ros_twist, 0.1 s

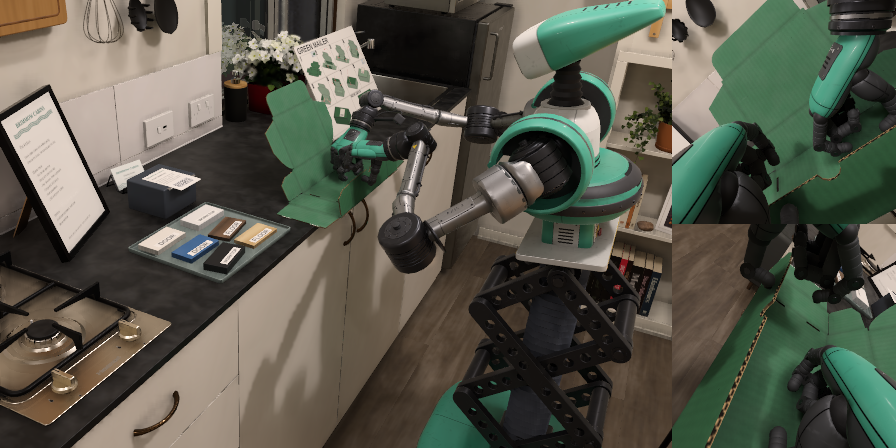R 562 -49 899, 0 1 -100, 13 99 1, 24, tips 16 20 107, 16 74 107, 6 44 74, -10 40 66, -22 39 60. L 512 51 956, 38 0 -92, -92 0 -38, 26, tips 16 -19 106, 16 -77 107, 6 -44 74, -10 -40 66, -21 -39 60. Base. Camera -107 1498 1631, 37 -81 -46, -90 -44 6

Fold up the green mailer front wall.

right_twist: {linear: {x: 0.000, y: 0.000, z: 0.000}, angular: {x: 0.00, y: 0.00, z: 0.00}}
right_gripper: {position: 0.030}
right_thumb: {thumb_x: 0.010, thumb_y: -0.014, thumb_z: 0.002}
right_index: {index_x: 0.000, index_y: 0.000, index_z: 0.000}
right_middle: {middle_x: 0.000, middle_y: 0.000, middle_z: 0.000}
right_ring: {ring_x: 0.000, ring_y: 0.000, ring_z: 0.000}
right_little: {little_x: 0.000, little_y: 0.000, little_z: 0.000}
left_twist: {linear: {x: -0.080, y: 0.002, z: -0.020}, angular: {x: 0.00, y: 0.00, z: 0.00}}
left_gripper: {position: 0.026}
left_thumb: {thumb_x: 0.000, thumb_y: 0.000, thumb_z: 0.000}
left_index: {index_x: 0.000, index_y: 0.000, index_z: 0.000}
left_middle: {middle_x: 0.000, middle_y: 0.000, middle_z: 0.000}
left_ring: {ring_x: 0.000, ring_y: 0.000, ring_z: 0.000}
left_little: {little_x: 0.000, little_y: 0.000, little_z: 0.000}
cmd_vel: {linear: {x: 0.000, y: 0.000}, angular: {z: 0.00}}
